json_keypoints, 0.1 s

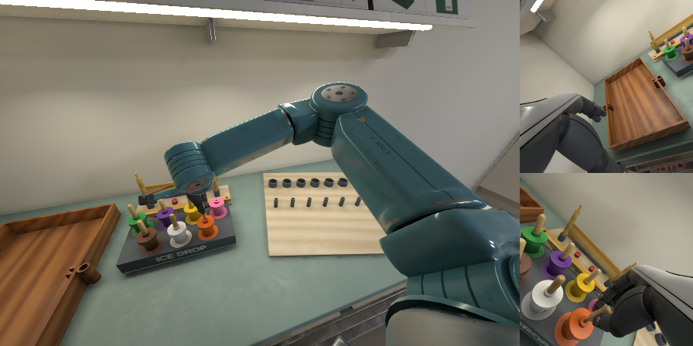R 552 -147 158, 2 -3 -100, 93 -35 3, 5, tips 15 36 124, 24 56 126, 6 55 125. L 389 391 315, 0 0 -100, -100 0 0, 96, tips 15 12 123, 21 -106 124, 4 -106 125. Base. Head -38 33. Camera 171 -55 504, 66 -52 -54, -62 -79 0
{"right": {"points": [549.9, -143.1, 278.0, 540.7, -142.4, 157.7, 563.8, -151.1, 158.5], "thumb": [15.1, 36.2, 124.4], "index": [23.8, 56.3, 125.6], "middle": [6.1, 55.5, 125.5]}, "left": {"points": [388.8, 390.9, 435.2, 330.5, 391.0, 315.4, 446.5, 391.0, 315.1], "thumb": [15.1, 12.0, 123.1], "index": [21.2, -105.7, 124.2], "middle": [4.1, -106.2, 125.3]}, "base": [0.0, 0.0, 0.000], "head": [-0.664, 0.575]}

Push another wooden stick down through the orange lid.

{"right": {"points": [549.9, -143.2, 261.9, 543.1, -143.2, 141.6, 561.8, -150.3, 142.2], "thumb": [16.2, 43.9, 122.1], "index": [22.8, 52.2, 124.5], "middle": [6.5, 53.4, 124.4]}}
